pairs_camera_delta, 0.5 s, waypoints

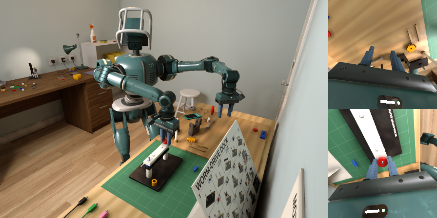R 9 149 920, -3 91 42, -77 -28 56, 26. L 322 30 1057, -3 90 43, -97 8 -23, 46. Base. Camera 637, 3 -91 -42

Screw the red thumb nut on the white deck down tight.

R: position x=+0 y=-1 z=+0 rotation rx=-1.3 ry=+41.5 rz=+19.5 grip=+12 | L: position x=+0 y=+0 z=+0 | base forward=+0 left=+0 turn_left=+0.0
